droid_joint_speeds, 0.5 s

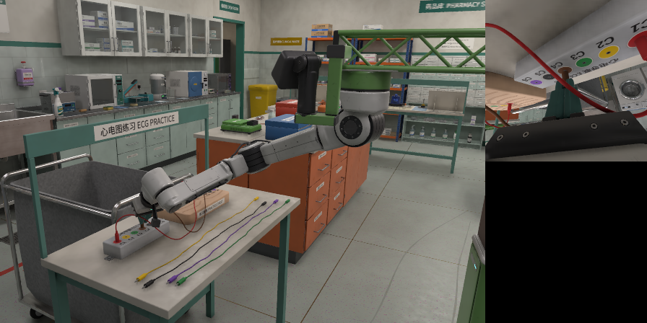R joints 18 67 -98 79 29 -86 102, 1002 110 87, 54 -36 -76, 54 84 -2, 5. Torso joints 445. Base. Camera 245 1114 625, 35 -90 -26, -93 -37 1

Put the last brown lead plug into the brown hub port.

[0.00, -0.03, -0.01, -0.03, -0.02, 0.03, 0.01, 1.00, 0.000, 0.000, 0.000, 0.000]
